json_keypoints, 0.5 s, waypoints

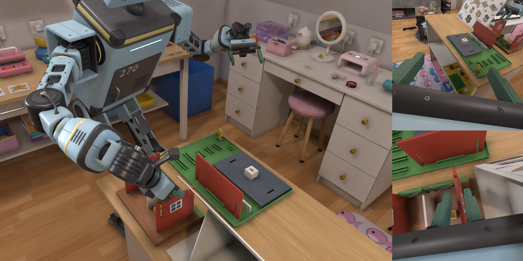R 634 -370 910, 16 61 -78, 96 -26 -1, 23. L 443 320 1022, 65 -69 -31, -75 -66 -9, 110. Base. Camera 1041 -848 1551, -48 66 -57, 79 61 4
{"right": {"points": [614.5, -443.3, 1003.2, 613.4, -364.7, 910.0, 654.4, -375.9, 909.8]}, "left": {"points": [365.4, 403.4, 1060.1, 394.4, 277.3, 1016.8, 491.7, 362.8, 1028.1]}, "base": [0.0, 0.0, 0.000]}

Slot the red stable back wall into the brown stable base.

{"right": {"points": [595.9, -412.3, 1050.9, 610.7, -335.0, 957.9, 648.7, -354.2, 957.7]}, "left": {"points": [365.6, 403.5, 1059.8, 394.7, 277.4, 1016.5, 491.9, 362.9, 1027.7]}}
